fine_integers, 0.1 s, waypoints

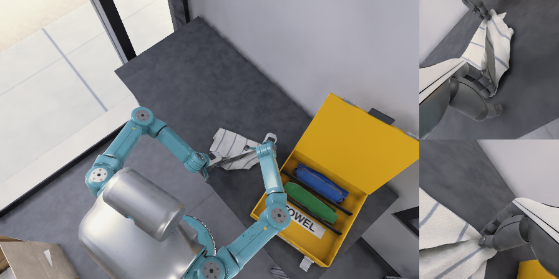R 674 -108 25, 0 0 -100, 99 17 0, 0, tips 15 39 125, 21 51 126, 6 52 126. L 442 38 17, -10 1 -99, -99 13 10, 25, tips 15 -27 124, 21 -66 125, 4 -66 125. Base. Camera 138 -251 1339, 28 27 -92, 62 -79 -4
67419,-10817,2462,20234,24000,17,0,1495,3898,12547,2127,5112,12590,649,5233,12592,44237,3753,1726,20248,-23083,-1176,2466,1479,-2662,12438,2104,-6632,12523,379,-6625,12520,0,0,0

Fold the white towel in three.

67532,-10765,2535,20231,23998,11,0,1942,7266,10964,1862,2800,11517,490,4034,12016,44630,4062,3226,20233,-23142,-1079,3664,1479,-1962,12438,2204,-7532,12623,479,-7625,12520,14,42,0
